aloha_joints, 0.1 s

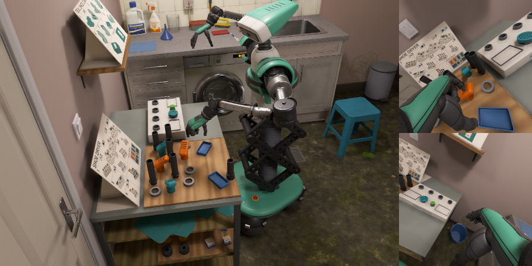R joints 84 114 -45 131 -69 73 -153, 340 -346 360, 1 20 -98, 100 0 1, 96, tips 15 -12 123, 21 106 124, 4 106 125, -13 107 122, -28 104 102. L joints 85 88 -87 129 60 -54 51, 446 278 136, -1 -10 -100, -100 3 1, 48, tips 15 -4 125, 15 -89 125, 6 -43 74, -10 -40 66, -22 -39 59. Torso joints 256. Base. Camera 503 1637 1118, -4 -81 -58, -99 9 -6
[1.477, 1.531, -1.517, 2.260, 1.054, -0.938, 0.894, 0.50, 0.015, -0.004, 0.125, 0.015, -0.089, 0.125, 0.006, -0.043, 0.074, -0.010, -0.040, 0.066, -0.022, -0.039, 0.059, 1.466, 1.994, -0.790, 2.281, -1.199, 1.267, -2.669, 1.00, 0.015, -0.012, 0.123, 0.021, 0.106, 0.124, 0.004, 0.106, 0.125, -0.013, 0.107, 0.122, -0.028, 0.104, 0.102, 0.256, 0.000, 0.000, 0.000]

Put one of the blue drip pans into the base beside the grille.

[1.450, 1.672, -1.510, 2.282, 1.033, -0.927, 0.912, 0.50, 0.015, -0.004, 0.125, 0.015, -0.089, 0.125, 0.006, -0.044, 0.073, -0.010, -0.040, 0.066, -0.021, -0.039, 0.059, 1.466, 1.994, -0.790, 2.281, -1.200, 1.267, -2.668, 1.00, 0.015, -0.012, 0.123, 0.021, 0.106, 0.124, 0.004, 0.106, 0.125, -0.013, 0.107, 0.122, -0.028, 0.104, 0.102, 0.256, 0.000, 0.000, 0.000]
